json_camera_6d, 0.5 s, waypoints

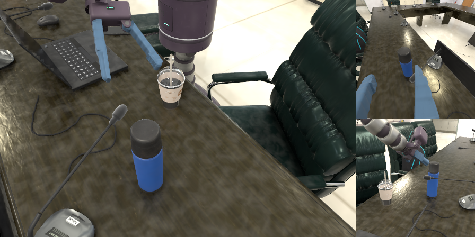R -166 -105 593, 17 98 -7, -93 13 -34, 116. Camera 1449, 3 -65 -76
{"arm": {"position": [-0.166, -0.105, 0.593], "rotation": [0.323, -0.120, -0.939, -0.932, 0.133, -0.338], "gripper": 0.116}}

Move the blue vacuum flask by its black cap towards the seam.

{"arm": {"position": [-0.128, -0.069, 0.577], "rotation": [0.058, -0.172, -0.983, -0.998, 0.009, -0.061], "gripper": 0.116}}
